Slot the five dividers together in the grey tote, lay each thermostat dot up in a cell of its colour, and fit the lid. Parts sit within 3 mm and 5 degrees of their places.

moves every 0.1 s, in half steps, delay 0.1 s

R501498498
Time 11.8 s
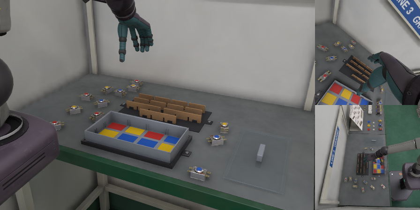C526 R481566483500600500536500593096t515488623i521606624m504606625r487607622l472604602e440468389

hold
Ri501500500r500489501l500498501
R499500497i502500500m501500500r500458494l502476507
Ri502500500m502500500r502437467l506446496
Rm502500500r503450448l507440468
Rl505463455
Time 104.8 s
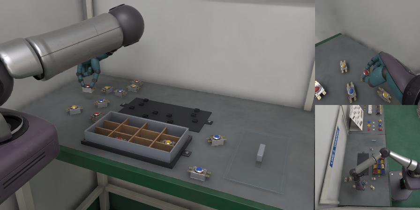C526 R439604516490594468404499527010t515529623i516564624m507544564r490542557l478542552e485535441

R570474390501510504500
R571482388499508504500r500500501
R571488388499508504500e551480384
R571494388499508502500
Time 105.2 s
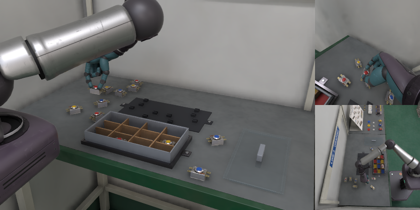C526 R449600501487594469405498532010t515529624i516564624m507544565r490542557l479541552e493530427

R571498388501510503500
R573504389501510503500
R570510392501510504500
R558520409
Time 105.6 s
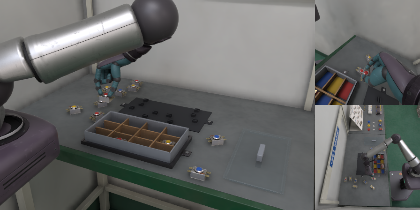C526 R462600481484594471407496537010t515529624i516564624m507544565r490542558l479541553e500527403

R543526430499506502500
R524520457
R511512478
hold
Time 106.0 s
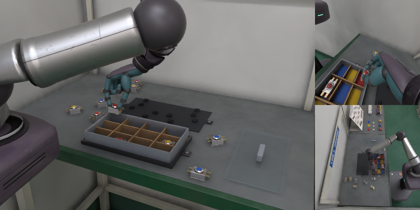C526 R468603470482594471409495540010t515529624i516564624m507544565r490542558l479541553e502527394

hold
hold
hold
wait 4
R496520501500502500500
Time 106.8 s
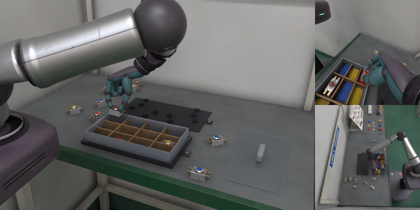C526 R469604469482594471409495541010t515529624i516564624m507544565r490542558l479541553e502527394

R496542501500504500500e507528504
R496558501e510540509
R496558499m500500501
R496544499t500501500i500499500m500500502r500499502l500499501
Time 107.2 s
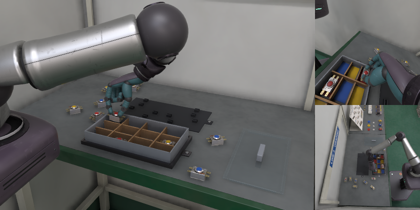C526 R468610470481594471409495542010t515529624i516564624m507544565r490542558l479541553e503531395

R498530499t500498500i500502500m500498504r499500504l500500503
Rt499496501i499504501m499499507r500499503l500499504
Ri499504501m499500506
Rt500498500i499504501m500501504r500500502
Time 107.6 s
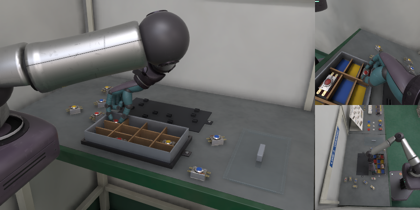C526 R469615470481594471409495542012t515527624i516565625m506543570r490541562l478540556e503534396

Rt500499500m500500502r500500502l500500502
Rt500498500i499504501m500500502
Ri499504500r500500502
R496482499t500496500i499506500r500500502
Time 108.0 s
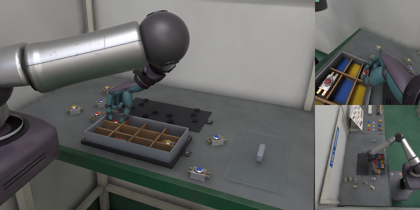C526 R469615470481594471409495542013t515527624i515566625m506543574r490541564l478540558e503534396

R496448499l500499501
R486422506500492500500t500496500i499506500r500499501
R469412518499478497500t500499500i500501500r500499501
R449424534499464497500t500501500i500498500l501500501
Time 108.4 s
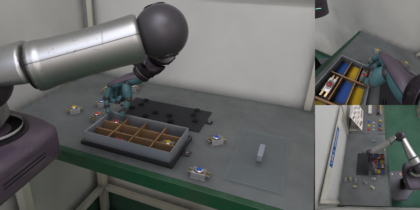C526 R468607470482594471409495540020t515523624i515572625m506543574r490540566l478539559e503531395

R431444547499454497500e479486594
R417462556499452497500i500498500e474500609
R410476560499450497500
R407486561499450497500
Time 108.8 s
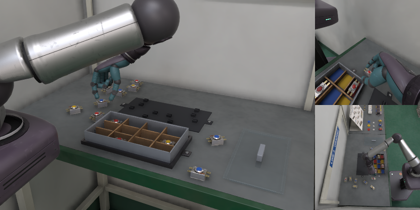C526 R457599478491594467402496517018t515524624i515570625m506543574r490540566l479539560e499527407

R407496561501450498500
R407504561501452496500
R407510561501452496500
R408520559501452496500
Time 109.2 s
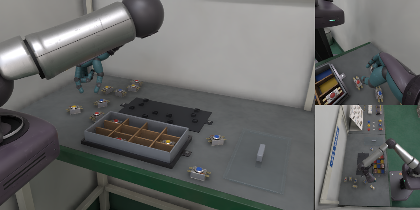C526 R443598488502594466401498489018t515524624i515570625m506543574r490540566l479539560e492529427

R413532556501452498500e422540614
R425542545501454498500e427546599
R445548533503460499500
R467542519503472499500
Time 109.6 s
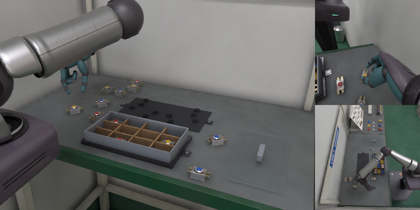C526 R430603497512594467407499464018t515524624i515570625m506543574r490540566l479539560e480534446

hold
hold
hold
R501500498
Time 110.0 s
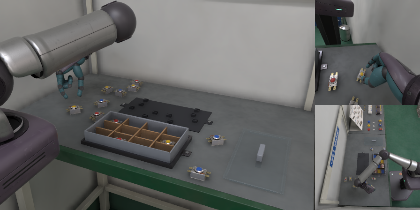C526 R427608499515594469411500455018t515524624i515570625m506543574r490540566l479539560e475537452

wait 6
R504520487500502500500
R507540477
R507552477500504500500
R505546485
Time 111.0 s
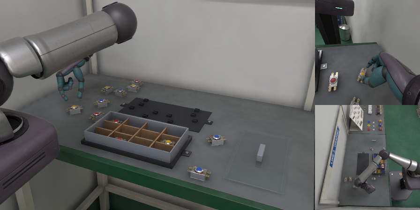C526 R428611497515594469410500456018t515524624i515570625m506543574r490540566l479539560e477539451

R502532494
R501518498500500500500
R501508498
hold
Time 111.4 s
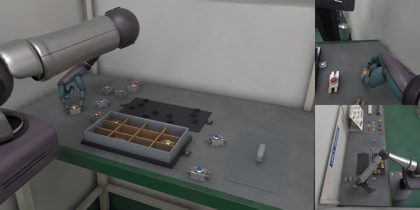C526 R428617496515594469410500457018t515524624i515570625m506543574r490540566l479539560e477541451

hold
Rt500504500i500495500
hold
Rt500504500i500498500
Rt500502500i500501500
Rt500505499i501493499m500500499r500500499l500500499
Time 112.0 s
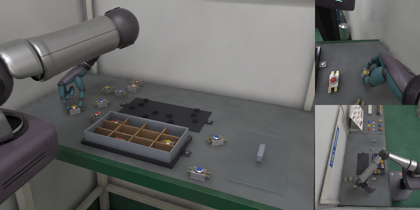C526 R428617496515594469410500457015t516526624i515569626m506543574r490540566l479539560e477541451

Rt500507498i501490498m500500497r500500498l500500498
Rr500500497l500500497
R501502498t500506499i501492498m500500497r500500497
Rt500507499i501492498m500500497r500500497l500500498
Rt500509498i501491497m500500497r500500497l501501498
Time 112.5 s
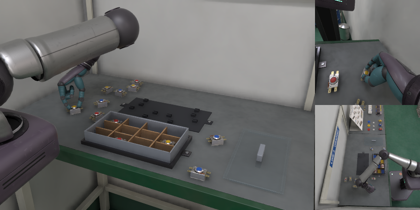C526 R428617496515594469410500457009t516529624i516564625m506543571r490540563l479539557e477541451

Rt500510497i501489497m500500497r500500497l501501498
Rt500511497m500500497l500501498
R501498498t500512497i502487496m500500497r500501497l500500498
R501474498
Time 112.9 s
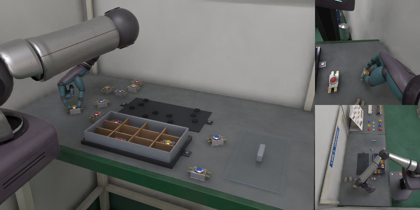C526 R428617496515594469410500457009t516530624i516564625m506544567r490540560l479540555e477541451

R506448494500502500500m500501498l500501498
R527428473500512500500t500507498i501492498m500501498r499501498e535460455
R555424446500526500500t500504499i500495499
R580436420500536500500r500502500
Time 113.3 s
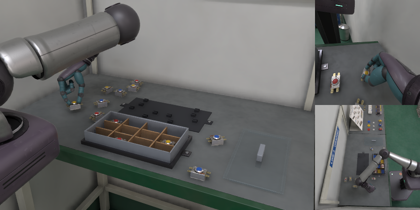C526 R430609495514594469409500459009t515530624i516564625m507545564r490541557l478541552e481536445

R595452406500540500500m500500501
R602468398500540500500r500501501
R604478397500540500500e567464349
R605484395500540500500e556474348
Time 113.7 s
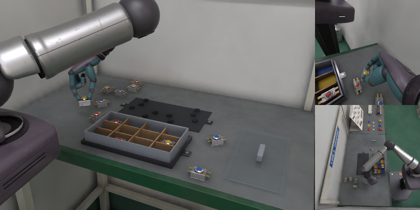C526 R445602480507594467402500480010t515529624i515563625m507544564r490543557l478542552e494527423

R605486395500540500500
R605490395500542500500
R605494395498542499500
R603498394497540501500
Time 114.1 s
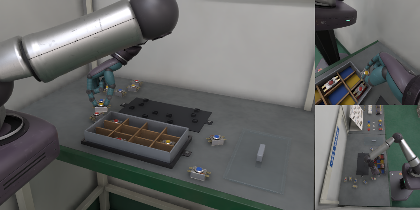C526 R460600465500594467400500500010t515529624i515563625m507544564r490543558l478542552e499524404

R603502394499540502500e499488363
R603506394500540500500e494496368
R600512395500540500500
R585520411498534499500
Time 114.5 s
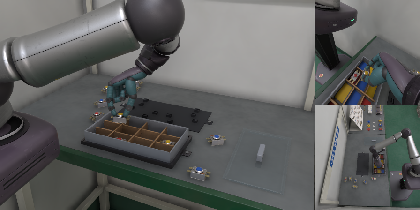C526 R477600448492594467403499523010t515529624i515563625m507544564r490543558l478542552e500521381

R566524431498528499500
R540520458
hold
hold
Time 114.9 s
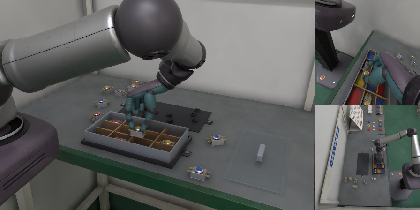C526 R489604435486594468408500540010t515529624i515563625m507544564r490543558l478542552e498522367

hold
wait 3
R496498501
hold
hold
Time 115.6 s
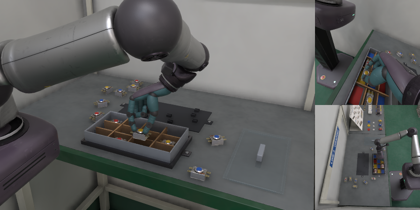C526 R489604435486594468408500540010t515529624i515563625m507544564r490543558l478542552e498522367

hold
hold
R496520501500504500500
R496542501
R494558500500504500500
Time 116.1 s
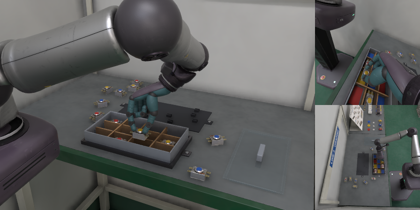C526 R489604435486594468409500540010t515529624i515563625m507544564r490543558l478542552e498522367

R496558499m500500501l500499501
R498544499t500502499i500498499m500500502r500500502l501499502
R498530499t500498500i500502500m500499505r500498504l501499504
Rt500496500i500505500m500497506r500498507l501497504
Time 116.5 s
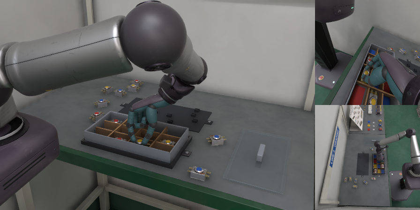C526 R489614435485594468409500542010t515529624i515563625m507544565r490543558l478541553e500527368

Rm500500507l501498503
Rr500499504l500499503
Rr500500502
Ri499501500
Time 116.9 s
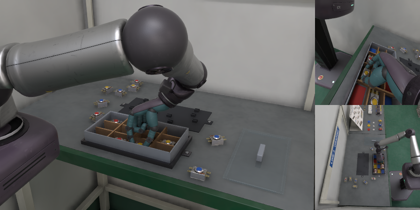C526 R489616435485594469409500542015t515526624i516568625m507543573r490540565l479538558e500528369

Rl500501501
R498486499t500499500i499502500e497498491
R498462499
R514442490
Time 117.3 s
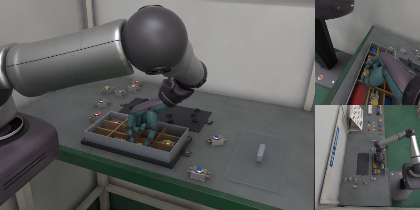C526 R489614436485594469409500542017t515525624i515569625m507544574r490540566l479539559e500528368

R543432472
R575440455
R598454441
R609472434e498508480
